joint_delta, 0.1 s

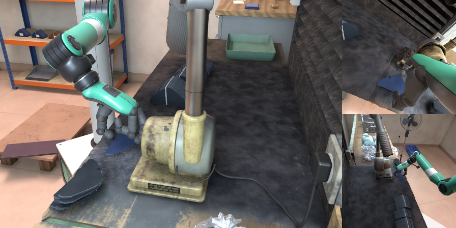R joints 35 13 81 37 -85 -77, 569 -185 768, 1 1 -100, 74 67 1, 38, tips 22 18 143, 23 98 145, 9 54 86. Camera 1247 -460 1236, -74 47 -48, 53 85 0

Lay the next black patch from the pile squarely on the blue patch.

R504509511500482508501t500500500i500500500m500500505
